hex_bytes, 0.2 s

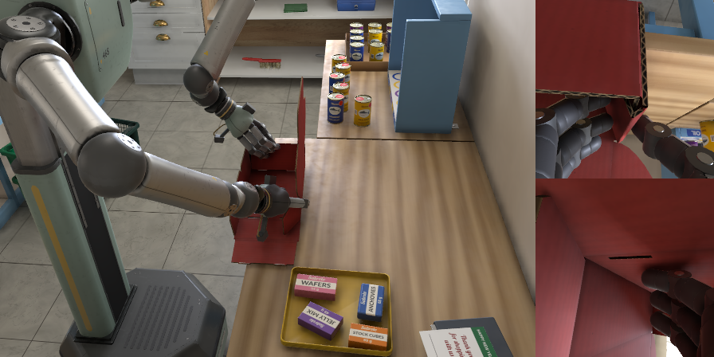R 17 805 1022, 46 57 68, -87 17 45, 49, tips 0 -37 145, 23 23 142, 0 30 147, -23 30 147. L -32 764 1227, 70 71 -4, 7 -2 100, 15, tips 0 14 144, 23 -21 147, 0 -18 146, -23 -28 146. Base. Camera 1642, -3 58 81, 100 5 0

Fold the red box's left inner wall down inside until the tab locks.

8027FE7FD800800800A0C8008008008008008008008008008008008007FF7FC800800800800D198008227E7800800800800800800800800800800800800
